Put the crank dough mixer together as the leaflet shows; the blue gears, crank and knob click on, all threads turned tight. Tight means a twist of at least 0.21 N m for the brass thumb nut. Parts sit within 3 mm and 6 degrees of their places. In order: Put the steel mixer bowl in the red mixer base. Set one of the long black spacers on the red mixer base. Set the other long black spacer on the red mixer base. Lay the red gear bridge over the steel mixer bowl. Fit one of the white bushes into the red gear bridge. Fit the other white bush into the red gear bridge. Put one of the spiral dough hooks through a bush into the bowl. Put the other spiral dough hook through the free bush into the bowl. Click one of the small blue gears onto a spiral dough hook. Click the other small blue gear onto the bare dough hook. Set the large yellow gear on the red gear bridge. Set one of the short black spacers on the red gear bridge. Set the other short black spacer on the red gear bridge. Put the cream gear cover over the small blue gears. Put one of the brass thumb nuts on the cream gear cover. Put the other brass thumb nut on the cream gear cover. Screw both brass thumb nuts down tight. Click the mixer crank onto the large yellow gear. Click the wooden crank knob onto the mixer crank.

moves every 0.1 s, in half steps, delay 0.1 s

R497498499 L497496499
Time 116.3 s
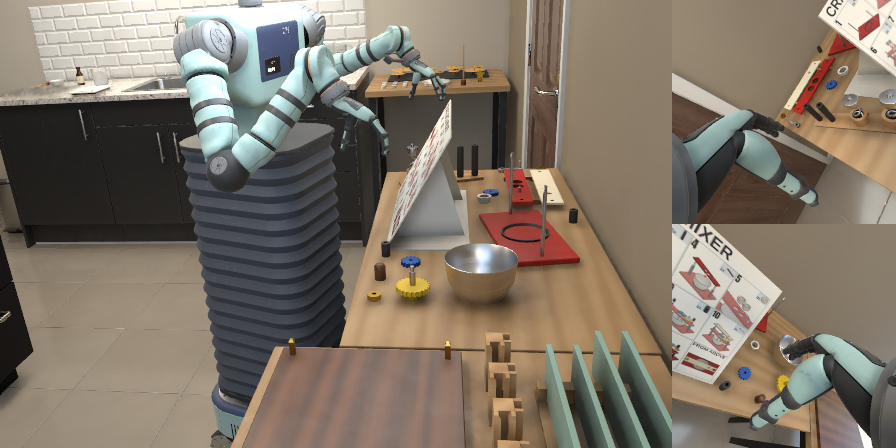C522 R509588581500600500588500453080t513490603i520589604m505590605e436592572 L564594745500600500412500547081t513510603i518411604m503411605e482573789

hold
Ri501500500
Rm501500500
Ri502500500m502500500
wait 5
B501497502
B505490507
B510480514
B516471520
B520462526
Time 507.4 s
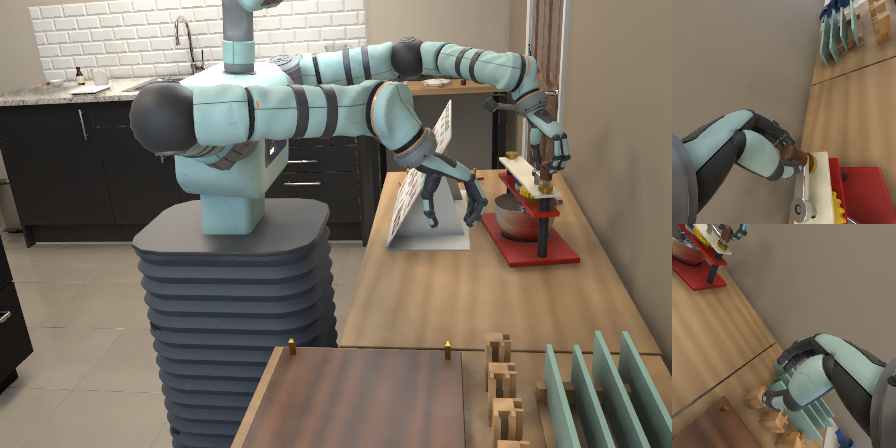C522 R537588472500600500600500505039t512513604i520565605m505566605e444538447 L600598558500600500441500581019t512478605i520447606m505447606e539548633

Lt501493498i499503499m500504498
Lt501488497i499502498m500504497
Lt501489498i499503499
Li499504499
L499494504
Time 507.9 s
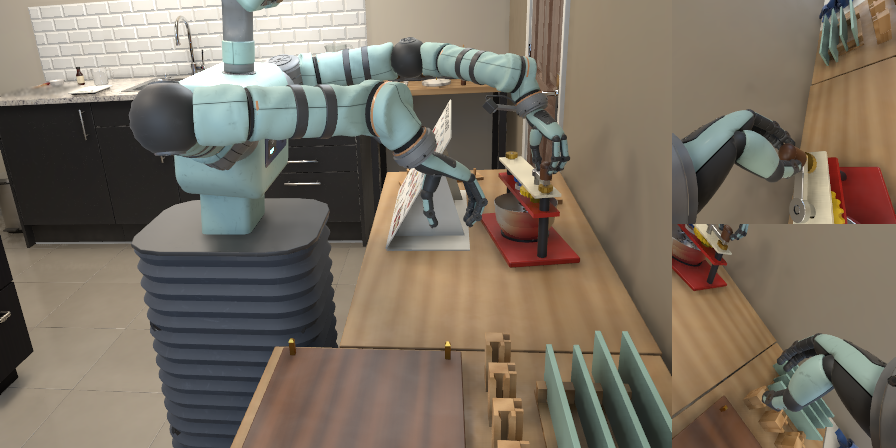C522 R537588472500600500600500505039t512513604i520565605m505566605e444538447 L600598558500600500441500581017t513477604i520448605m505447606e539548633

L499492506t500492498
L499494504
L496498503
hold
hold
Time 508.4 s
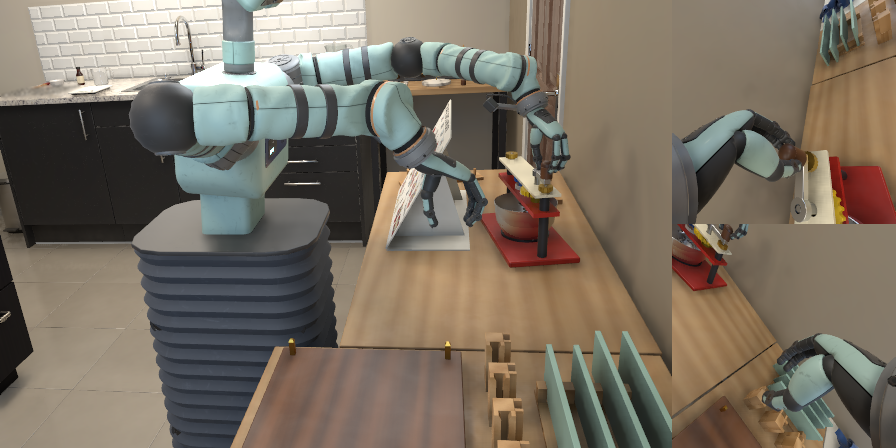C522 R537588472500600500600500505039t512513604i520565605m505566605e444538447 L600598558500600500441500581017t513477604i520448606m505447605e539548633

hold
L498496502t500495499i500502499m500503499
Lt500499500i500501500m500501500
Lt500501500i500499500m500499500
Lt500502500i500498500m500498500
Lt500502500i500497500m500497500
Lt500503500i500497500m500497500
Lt500508500i500490500m500491500
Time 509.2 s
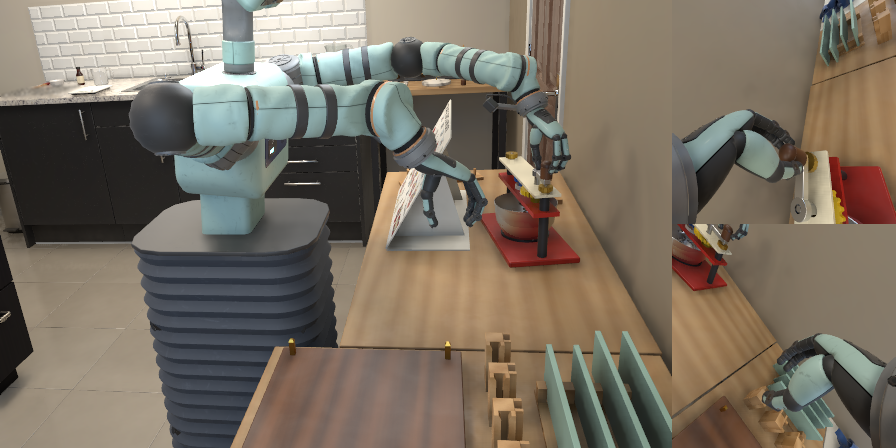C522 R537588472500600500600500505039t512513604i520565605m505566605e444538447 L600597558500600500441500581022t513480605i520445606m505445606e539548633

Lt500512500i500486500m500487500
Lt500511500i500486500m500487500
Lt500507500
Lm500496499
hold
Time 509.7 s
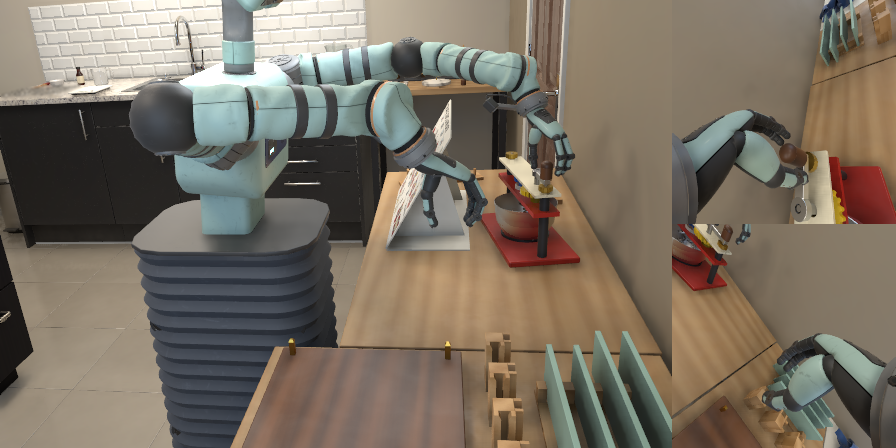C522 R537588472500600500600500505039t512513604i520565605m505566605e444538447 L600597558500600500441500581048t512491605i520431606m506431606e539548633

hold
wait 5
L496488503
L496474503
L496454509
L492434520
